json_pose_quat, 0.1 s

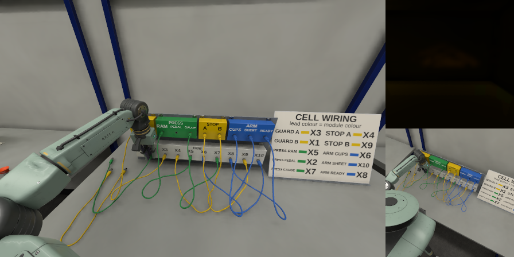R 700 264 93, 21 0 -98, 2 -100 0, 16. Base. Camera 247 11 482, 88 11 -46, 12 -99 0
{"arm": {"position": [0.700, 0.264, 0.093], "rotation": [0.001, -0.994, -0.010, -0.106], "gripper": 0.016}, "base": [0.000, 0.000, 0.000]}

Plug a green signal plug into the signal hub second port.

{"arm": {"rotation": [0.001, -0.994, -0.011, -0.111], "gripper": 0.030}}
